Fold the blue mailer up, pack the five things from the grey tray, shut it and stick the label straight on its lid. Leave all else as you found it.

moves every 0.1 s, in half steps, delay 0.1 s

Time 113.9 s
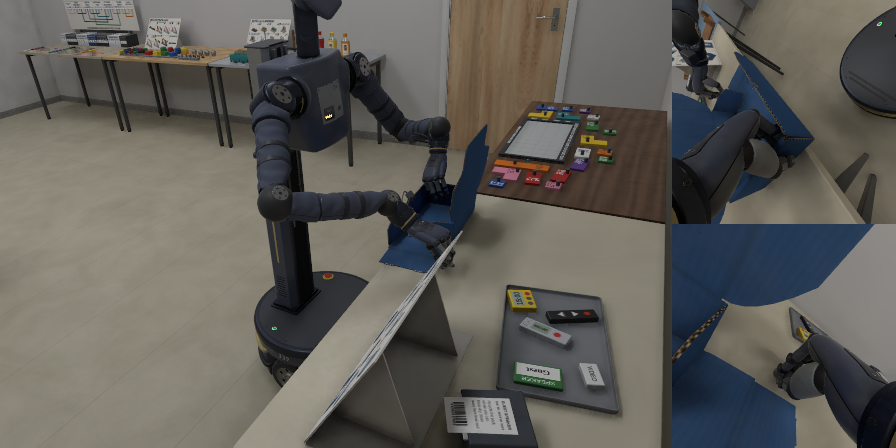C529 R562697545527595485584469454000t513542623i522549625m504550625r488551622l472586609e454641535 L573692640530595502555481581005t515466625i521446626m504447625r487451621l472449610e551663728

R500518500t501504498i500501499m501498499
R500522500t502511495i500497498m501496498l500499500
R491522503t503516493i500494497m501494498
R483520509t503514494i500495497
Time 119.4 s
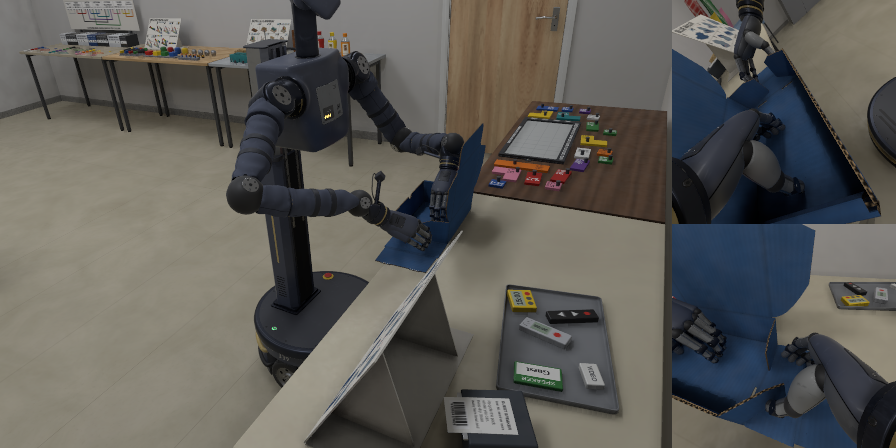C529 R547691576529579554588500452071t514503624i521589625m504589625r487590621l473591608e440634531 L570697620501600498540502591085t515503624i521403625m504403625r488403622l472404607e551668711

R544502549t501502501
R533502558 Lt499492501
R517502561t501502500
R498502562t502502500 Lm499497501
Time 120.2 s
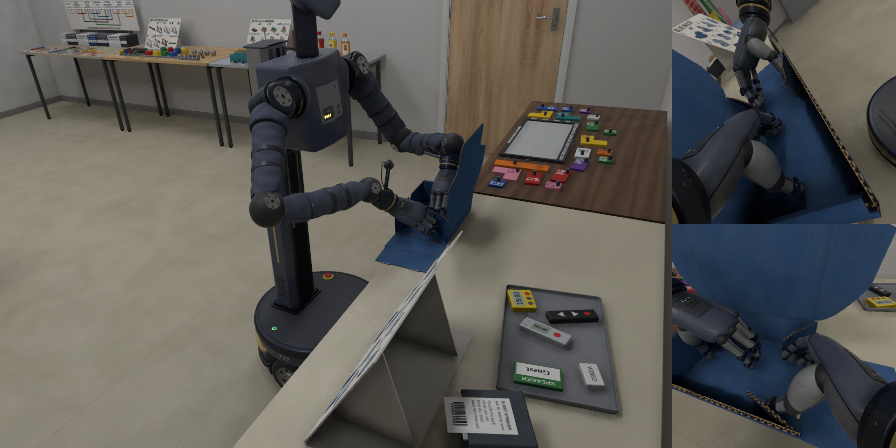C529 R552691595530579554588500452067t515507625i521589625m504589625r487590621l473591608e448646538 L570697620501600498541501591085t515503624i521403625m504403625r488403622l472404607e551668711

Rt501497500 Lt500491501
hold
R502504499 Lm500497502
Rt501497499i500501500
R502504499
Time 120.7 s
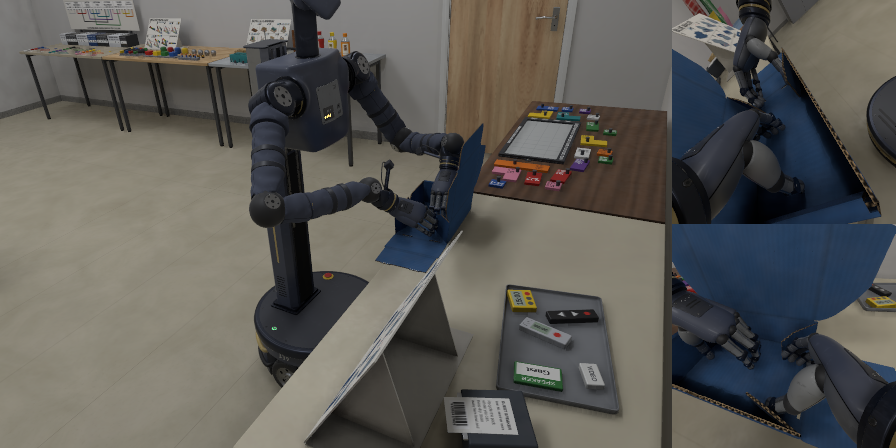C529 R552691595530579554588500452069t516505625i521589625m504589625r487590621l473591608e448646538 L571697620501600498541501591085t515503624i521403625m504403625r488403622l472404607e551668711

Rt500498499
Rt499498500 Lm499498501
hold
R504502493 Lt499491502
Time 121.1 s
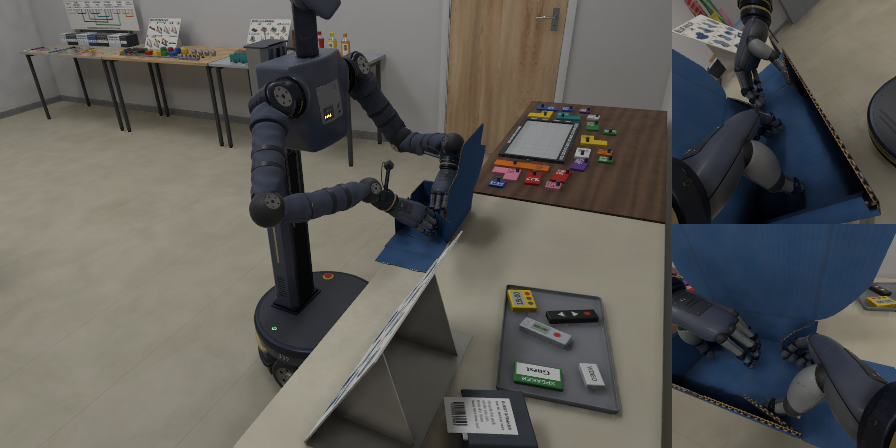C529 R552691595530579554588500452070t516504624i521589625m504589625r487590621l473591608e448646538 L571697620501600498541502591085t515503624i521403625m504403626r488403622l472404607e551668711

R514494467t499499500e505476483
R522486440t499499500
R505482428
R480484427t500501500 Lt500495500i500502500m500499500
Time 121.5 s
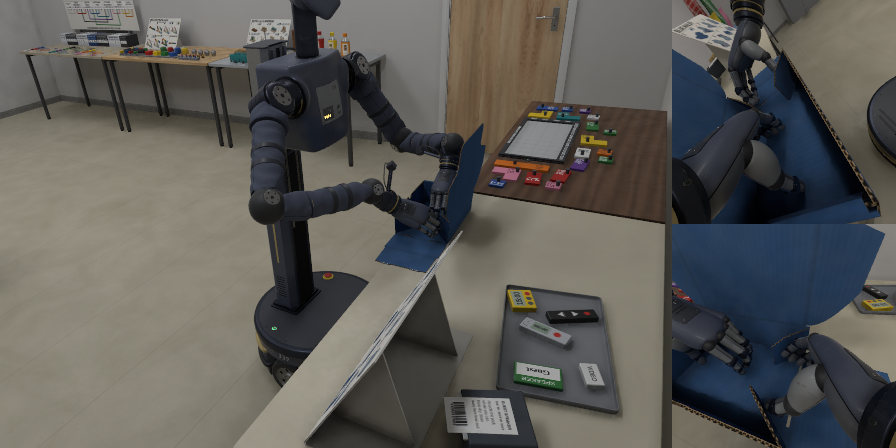C529 R554689586530579554588500452071t515503624i521589625m504589625r487590621l473591608e447639534 L570697620501600498541502591085t515503625i521403625m504404626r488403622l472404607e551668711

R466486427 Lt500493501i500504501m500501500
R466488431 Lt500488501i500506501m500503500
R482494457e468480495 Lt500489501
Re480518511 Lt500491501i500502500
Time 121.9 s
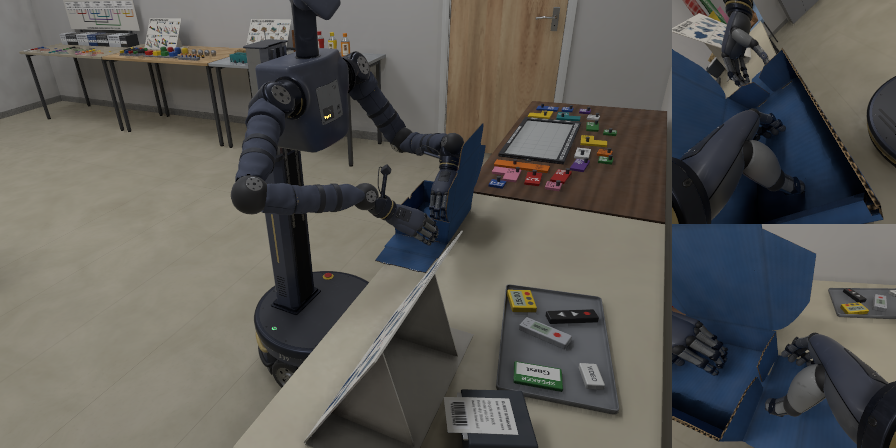C529 R547686571530579554588500452070t515504624i521590625m504589625r487590621l473591608e438630530 L570697620501600498541501591084t515504624i521406626m504404625r488403622l472404607e551668711

Re484538520 Lt500492501i500501500m500501501
Re485540523 Lt500494501
Re486542525 Lt500495501i500499500
Re485546529 Lt500496501m500500501
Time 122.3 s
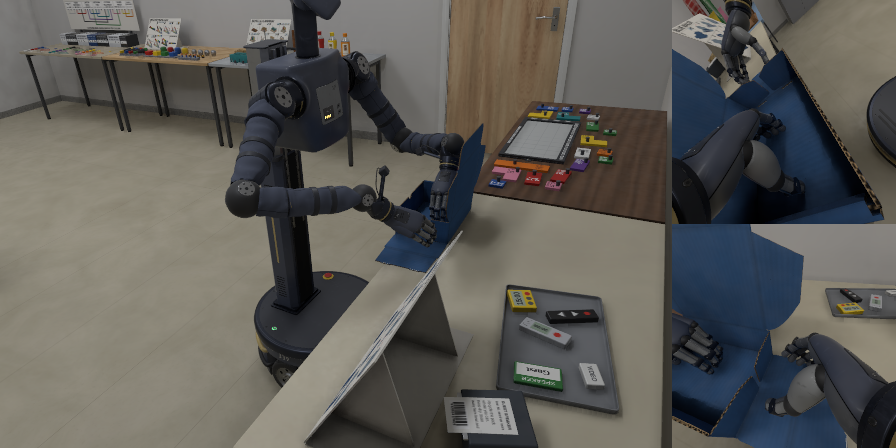C529 R547686571530579554588500452070t515504624i521590625m504589625r487590621l473591608e434639535 L570697620501600498541501591084t515504624i521406626m504404625r488403622l472404607e551668711

Re486550533
Re488552538 Lt500497501
Re491554543
Re494554548 Lt500495501
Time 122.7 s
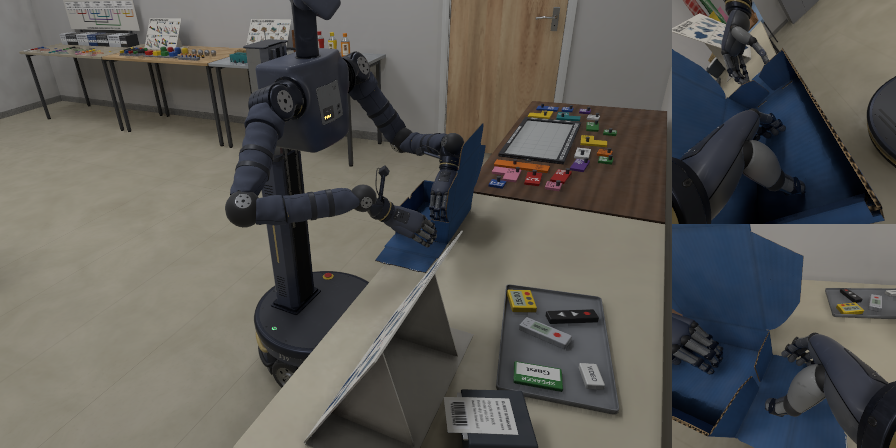C529 R547686571530579554588500452070t515504624i521590625m504589625r487590621l473591608e432647541 L570697620501600498541501591084t515504625i521406626m504405625r488403622l472404607e551668711

Re497556553 Lt500493501i500501500m500500501
Re501558559 Lt500492501i500502500m500501501
Re506558562
R504502499e511556568
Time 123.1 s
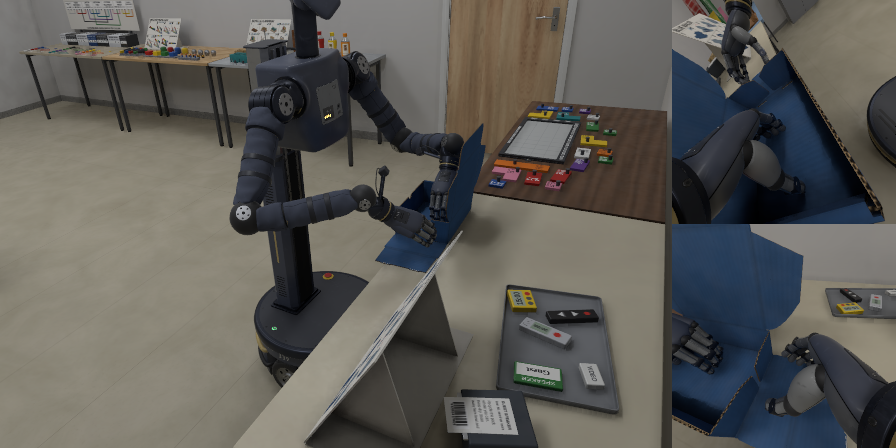C529 R547686571530578554588500452070t515504624i521590625m504589625r487590621l473591608e431659552 L570697620501600498541501591084t515504625i521406626m504405625r488403622l472404607e551668711

Rm500501500r500501500l500501500e515554574 Lt500493501
R494494498491490502500t500491500i500509500m500510500r500509500l499508497e513528539 Lt500494500i500500501
R480480498480472504500t500484499i500516499m500517500r500517500l500510495 Lt500495500m500500501
R472470496471462506500l500508496 Lt500496501i500499500
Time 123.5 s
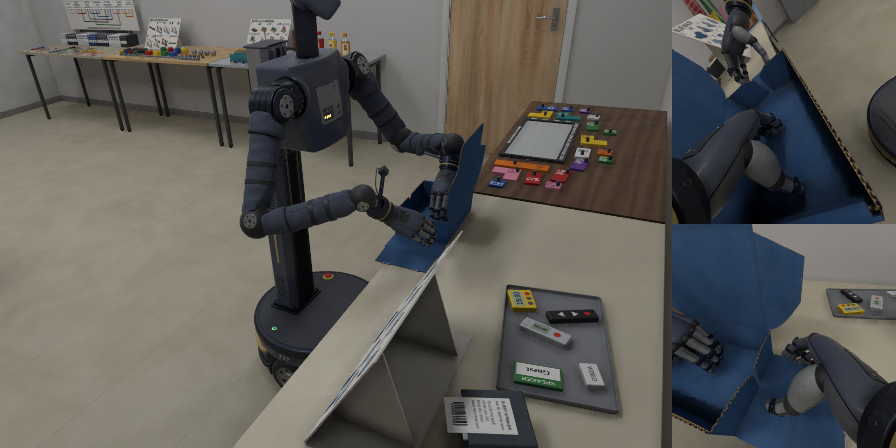C529 R545685571526581552590498457081t515499625i521595626m504595626r487595622l472596607e434668562 L570697620501600498541502591084t515504624i521406626m504404625r488403622l472404607e551668711

R470470495469460507500l500507496
R468468495469458505500l499506497 Lt500497501
R468470495472458504500
R466472490473458498500 Lt500494501i500500499
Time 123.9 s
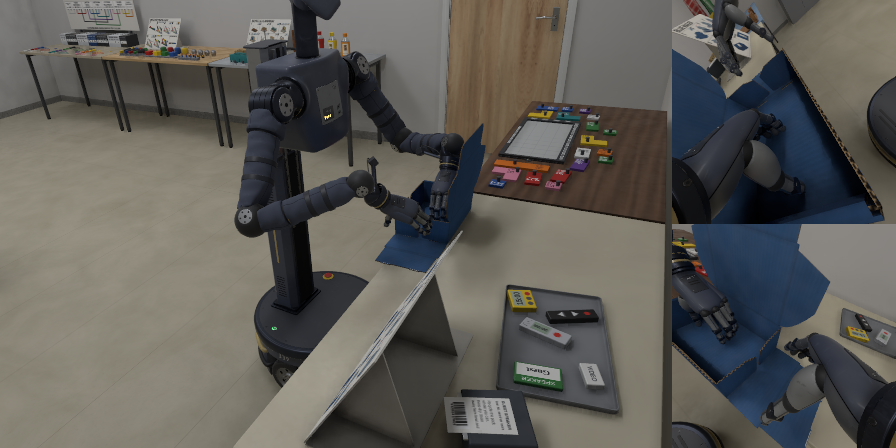C529 R538679570511592539599496484096t515488623i521606624m504606625r487606621l473601604e433660553 L570697620500600498541502591084t515504624i521406626m504405625r488403622l472404607e551668711

R463474485475456493500
R462476480479456487500e463462476
R461480476484458483500e452464486 Lt500495501
R459488471489458476500e441466495 Li500499501
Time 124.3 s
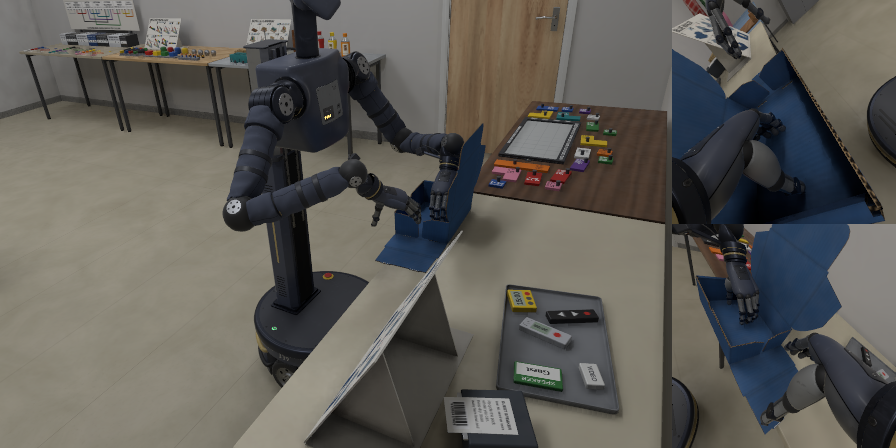C529 R529673566506597523598490517096t515488623i521606624m504606625r487606621l472604602e427651545 L570697620501600498541501591084t515505624i521406625m504405625r488403622l472404607e551668711

R456494466494460471500e438472506 Lt500496500
R451502469500464466500e436488525 Li500499500
R445514469503468463500e436508546
R438532477508478459500e437536577
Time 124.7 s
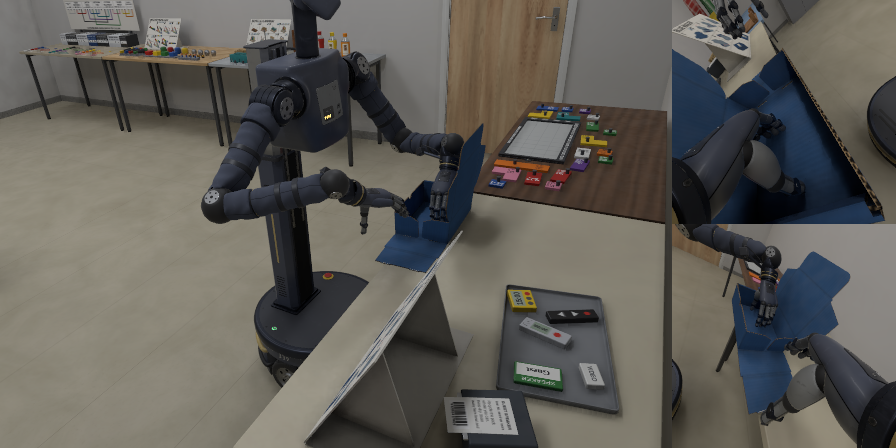C529 R517671559524595522582468548096t515488623i521606624m504606625r487607621l472604602e410646550 L570697620501600498541502591085t515505624i521405626m504405625r488403622l472404607e551668711

R429550485517492457500
R425566492523504457500 Lt500496501m500499501
R427576499527510460500
R440588505525514464500 Lt500497501
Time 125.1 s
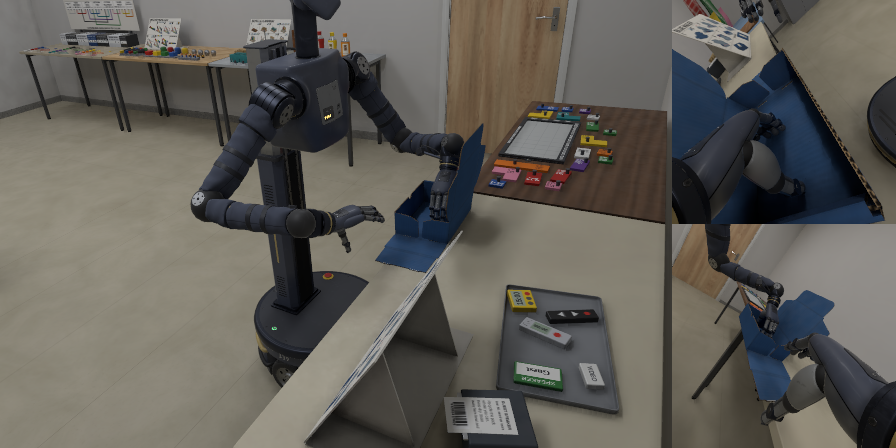C529 R504679556549581533566441547096t515488623i521606624m504606625r487607621l472604602e401655568 L570697620501600498541502591085t515505624i521405625m504405625r488403622l472404607e551668711

R458596508522518469500
R481600513516520474500
R502602515512522481500
R516602517508524486500e548538548
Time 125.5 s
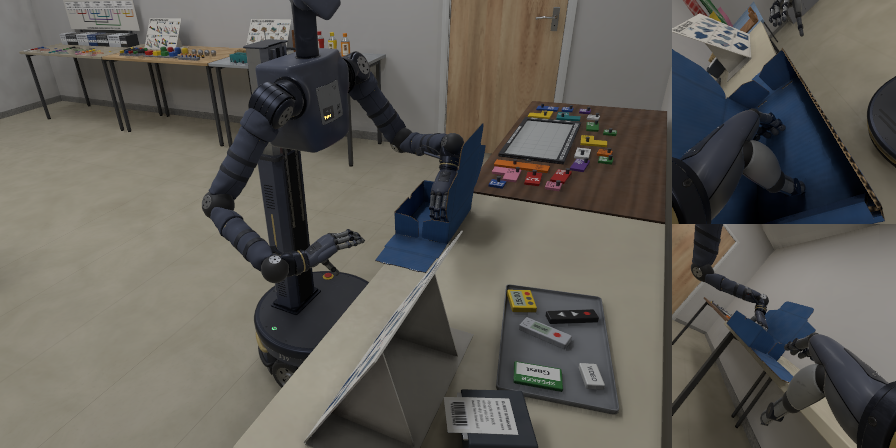C529 R495700558574558534552418526096t515488623i521606624m504606625r487607621l472604602e407669593 L570697620501600498541501591085t515505624i521405625m504405625r488403622l472404607e551668711

R521602515505526489500e552534541
R517574511504520493500e542524527
R510532507 Li500499500
hold
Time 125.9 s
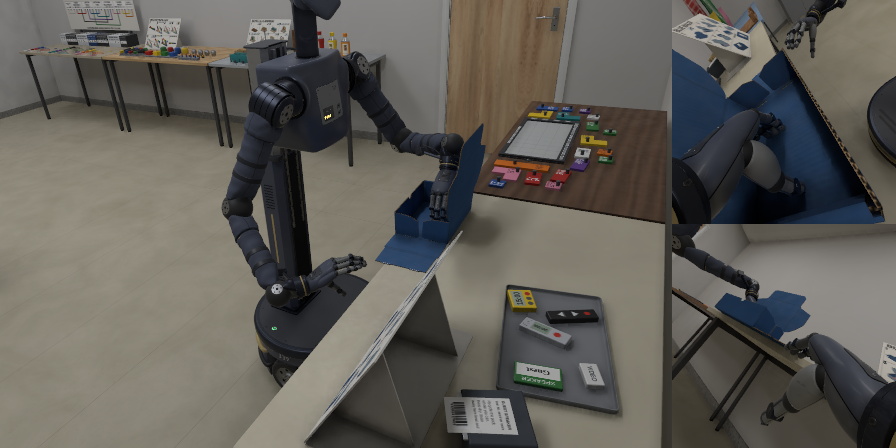C529 R498717560583550524548413514096t515488623i521606624m504606625r487607621l472604602e414674598 L570697620501600498541501591085t515505624i521405625m504405625r488403622l472404607e551668711

hold
hold
R504502499500500500500
R507502498
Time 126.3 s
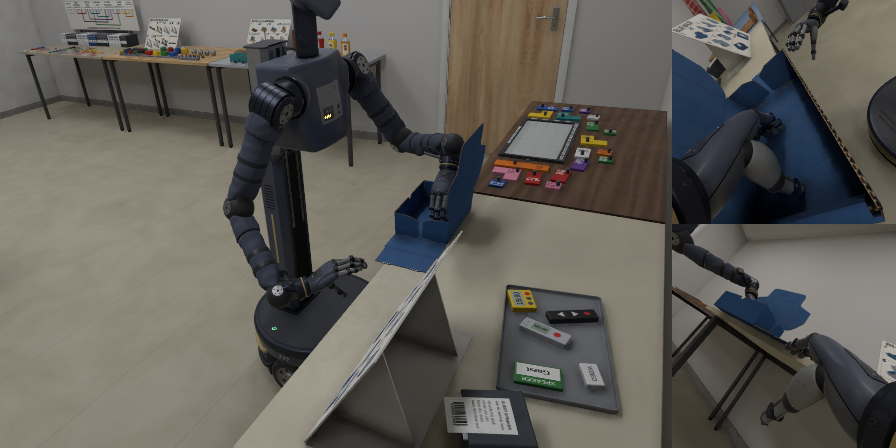C529 R498718560583550524548414514096t515488623i521606624m504606625r487607621l472604602e415674598 L570697620501600498541501591086t515505624i521404625m504405625r488403622l472404607e551668711

R521500500
R534500500
R540500499
R540502499
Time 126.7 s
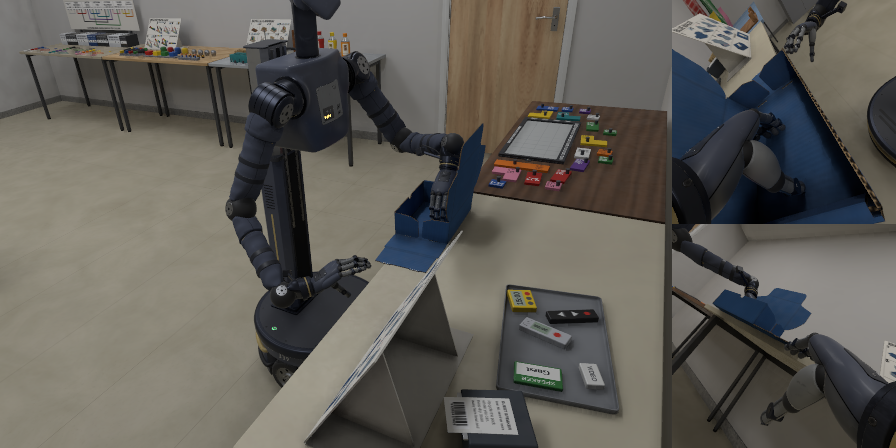C529 R502718560583550524548413514096t515488623i521606624m504606625r487607621l472604602e417675598 L570697620501600498541501591086t515505624i521404625m504405625r488403622l472404607e551668711

R540502499
R537494501
R525468499
R517442499
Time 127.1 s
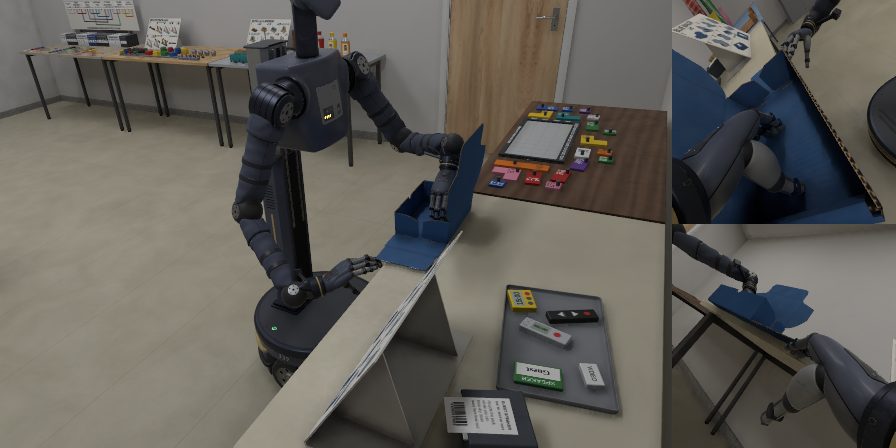C529 R510717561583550524548413514096t515488623i521606624m504606625r487607621l472604602e421676597 L570697620501600498541501591086t515505624i521404625m504405625r488403622l472404607e551668711

R522434496499498502500e478492498
R533436495500496500500m499501500e488494484
R540440498500492500500
R543442503500486500500
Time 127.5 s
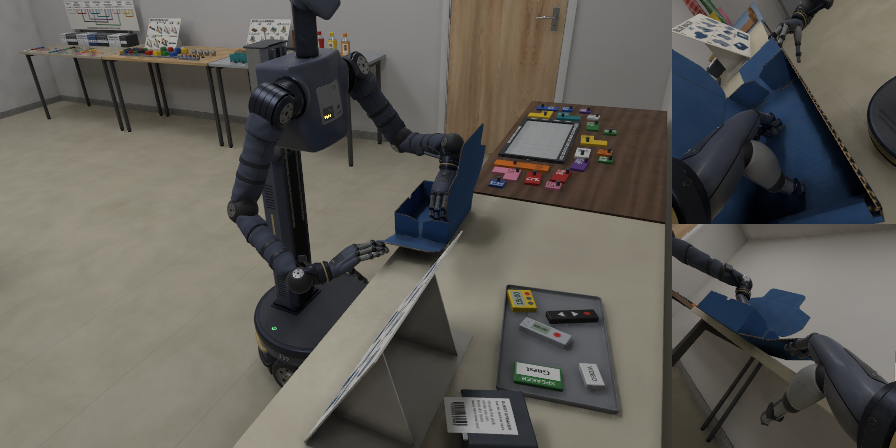C529 R516702560582550526548414516096t515488623i521606624m504605626r487607621l472604602e418675595 L570697620501600498541501591086t515505624i521404625m504405625r488403622l472404607e551668711

R543442509502482501500
R542446513500478500500t500504501i500495500m500495499r500494500l500497502
R539454516500474500500t500511502i500488501m500488500r500487500l500491505
R532462518499470502500t500510501m500488500r500487500
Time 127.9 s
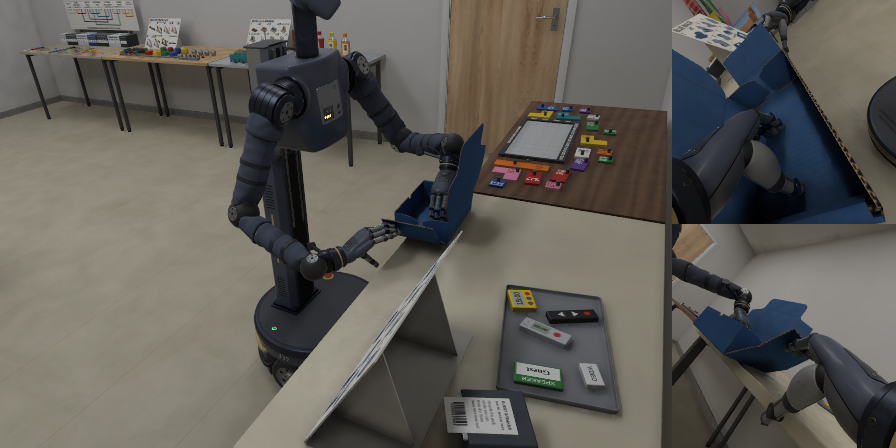C529 R524690563578551538545414523096t515490624i520599626m504603625r487603621l472602603e422674586 L570697620501600498541501591086t515505624i521404625m504405625r488403622l472404607e551668711

R529466521499468504500t500505500i501497499m500494500r500494500l500496502
R529470521497466503500t500503500i501499500m500496500r500497500l500497501
R531472522497466503500t500504500i501501500
R532476524497468503500t500507501i500498500
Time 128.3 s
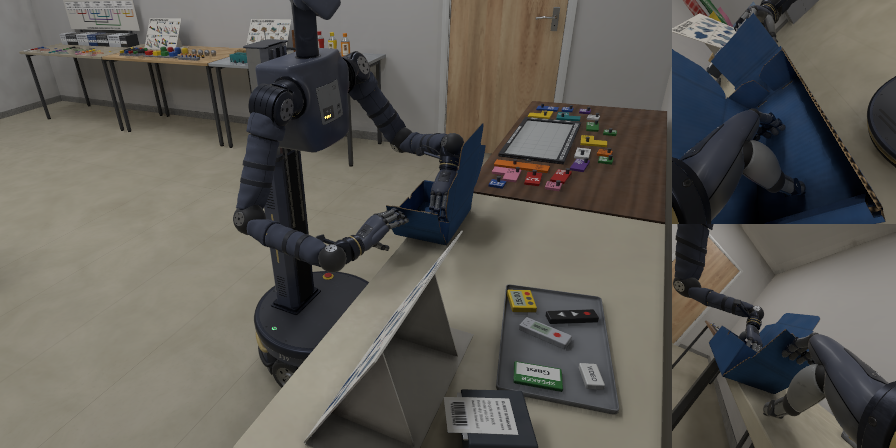C529 R529682568565553555540415535077t515499625i521590626m504593625r487593621l472594607e430673575 L570697620501600498541501591086t515505624i521404625m504405625r488403622l472404607e551668711

R533480529496468505500t500513501i500494500m500496500
R533484529496466505500t500518500i500492500m500494500
R535486529497466503500t500497499i500504500m501500500l501498501
R534488531497472503500t500494499i500504500m500498500r500496500l500496502
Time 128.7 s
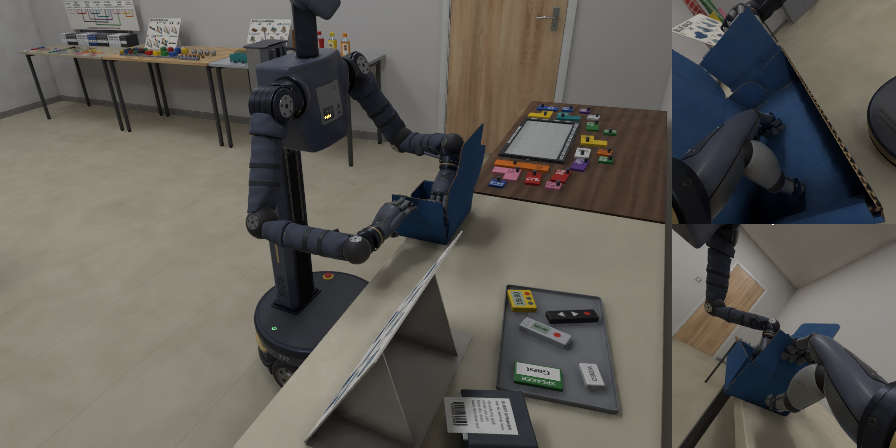C529 R534678574550556566533417545060t515512626i521584626m504589625r487592621l472594607e439672568 L570697620501600498541501591086t515505624i521404625m504405625r488403622l472404607e551668711

R534492539498484501500e536498492
R530498545496494499500m500498500l500498501
R527502543486500498500
R525504537475502499500i501503499
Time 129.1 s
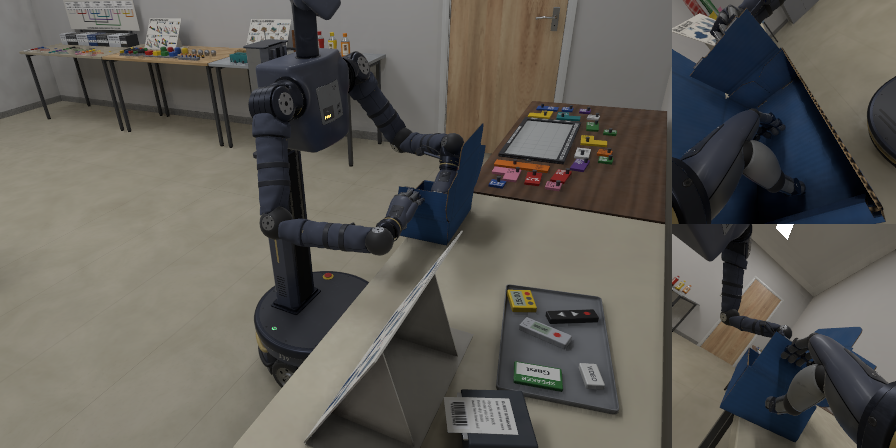C529 R541676582540558571527418551066t515506625i521586626m504587625r487588621l472590609e448671566 L570697620501600498541501591086t515505624i521404625m504405625r488403622l472404607e551668711

R519508527474502503500
R514512517476502503500
R513512512478502504500i500502500m500501500
R511512512477504506500i500498500m499500500r500498500l500499500
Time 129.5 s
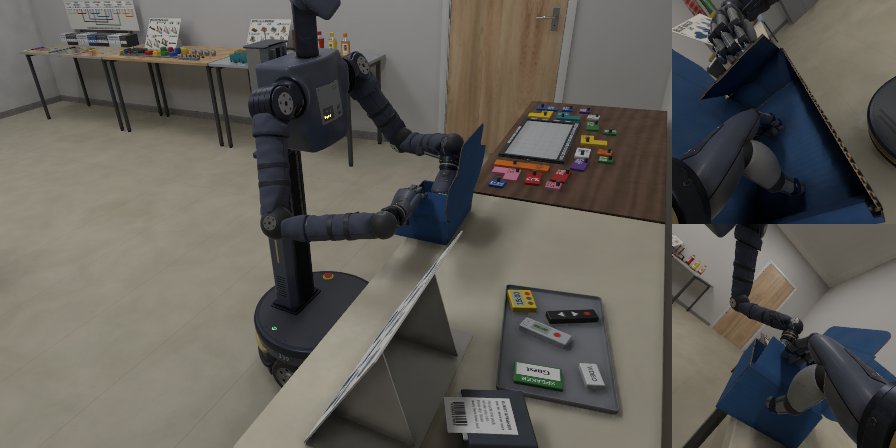C529 R544678588540571558528430566067t515506625i521589625m504587625r487588621l472590609e448671565 L570697620501600498541501591086t515505624i521404625m504405625r488403622l472404607e551668711

R511514512476504510500t500505500i500495500m500499500
R509514511476504511500t500510500i499492501m500497500l500499500
R507508506485502508500t500514499i499491500m500496500
R504504501494500505500t500497500i499499501m500500501
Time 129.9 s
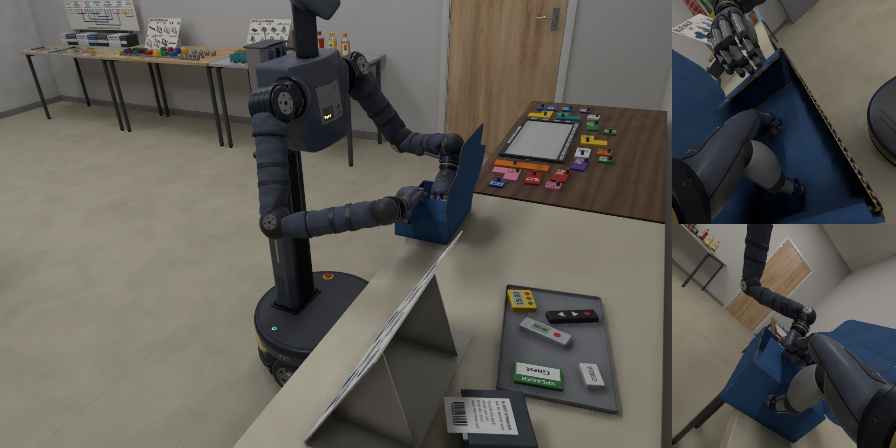C529 R545681590536582544534444576058t515513625i521586625m504585625r487587621l472589609e448669562 L570697620501600498541501591086t515505624i521404625m504405625r488403622l472404607e551668711

Ri500501500m500502500
Rt500491500m500502500
Rt500501500i501499500m500497500r500497500l500497500
R503506503490502505500t500506500i500498500m500498500r500496500l500496500
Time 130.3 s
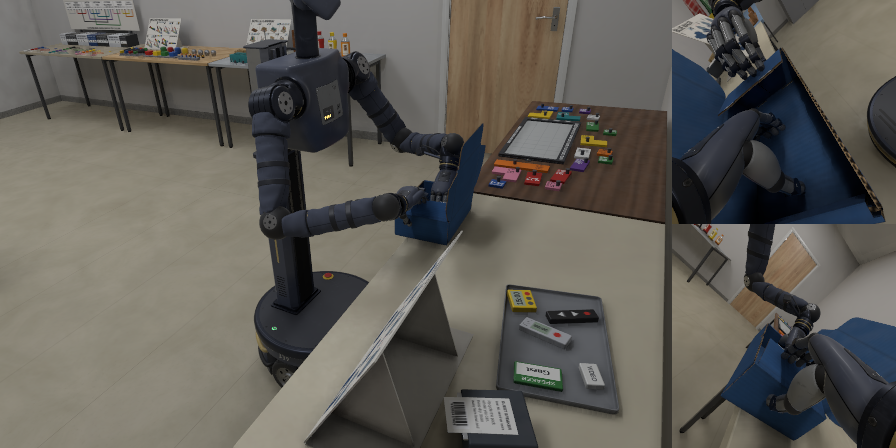C529 R545681590536583543534445576063t515507624i521585625m504586625r487586621l472588609e448669562 L570697620501600498541501591086t515505624i521404625m504405625r488403622l472404607e551668711

R505510506478504510500t501518499i500492500m500496500r500496500
R506510508473504513500t502529495i500484499m500492499
R506512508473504513500t502526494i500483498m500491498r500495500l500495500
R506510508473502513500t501518496i500488498m500492499r500493500l500493500
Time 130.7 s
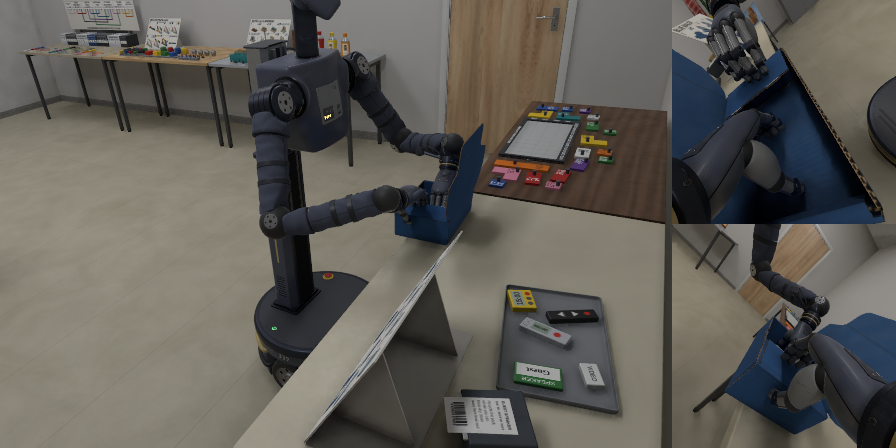C529 R545683591530591528540461583043t515520624i521577625m504579625r487582621l472584609e449667559 L570697620501600498541501591086t515505624i521404625m504405624r488403622l472404607e551668711

R505510512473502513500t501510498i500496499m500497500r500492500l500492500
R507510512473502513500t501508499i500499500
R505512512474500511500t501505500i500501501m500501501
R503514509478500510500t501504500i500502501
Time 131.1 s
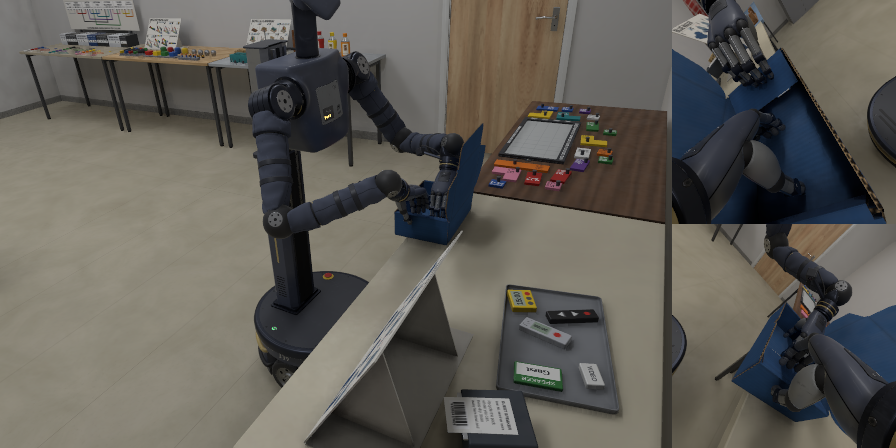C529 R545684591523597511544480587035t515523623i521572624m504574624r488574621l472576609e452665556 L570697620501600498541501591086t515505624i521404625m504405624r488403622l472404607e551668711

R502514507483500509500t502503500i500502501
R503514505483500507500t502501500i500502500m500501500
R503514505486500506500t502503500
R501516502488498507500t502510498i500496499m500499499
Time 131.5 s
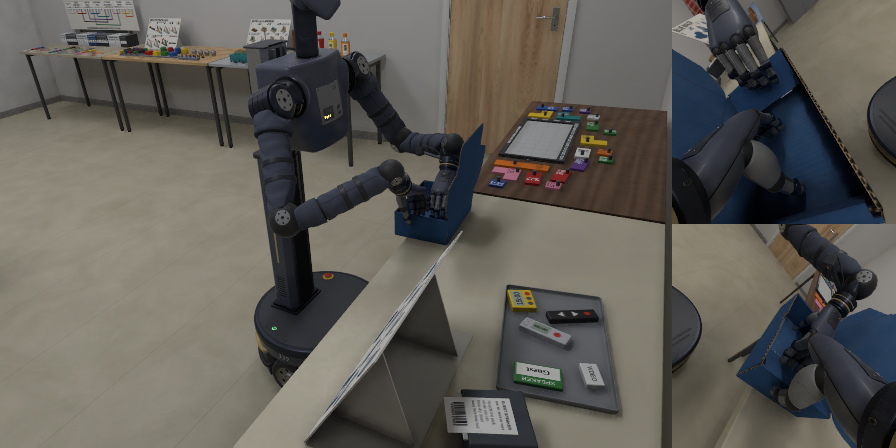C529 R545686591517598494545497589039t515522624i520576625m504575625r488573621l472575609e457663555 L570697620501600498541501591086t515505624i521404625m504405624r488403622l472404607e551668711

R500516500488498505500t501504499i501498500m500501500
R499516498491498503500t501506499i501495500m500497500r500496500l500496500
R498514499491498503500t501505499
R499514498491498503500t501506499i500496500
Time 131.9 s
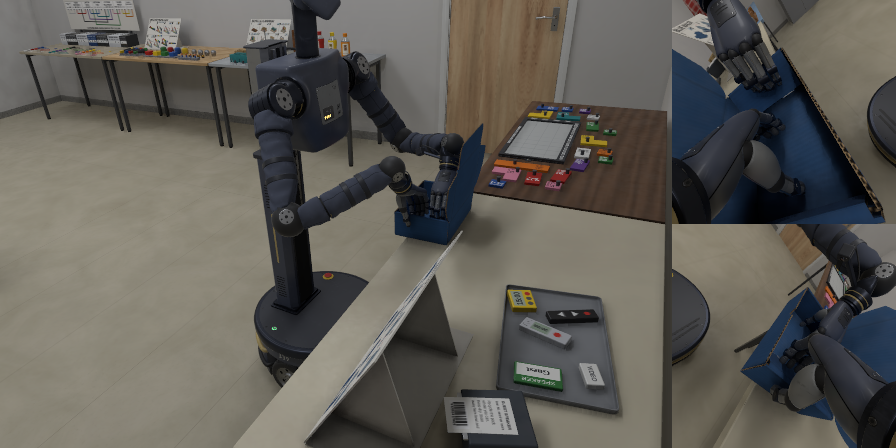C529 R544688591514598486544506589034t515524623i521574625m504574625r488571621l472573609e458663555 L570697620501600498541501591086t515505624i521404625m504405625r488403622l472404607e551668711

R499514498493498502500t501506500i500496500m500498500r500498500l500498500
R497516495493498502500t501506499i500496500m500498500
R495516494493498502500t500507499i500495500m500497500r500498500l500498500
R495514494493498502500t500508498i500494499m500496499r500498500l500497500
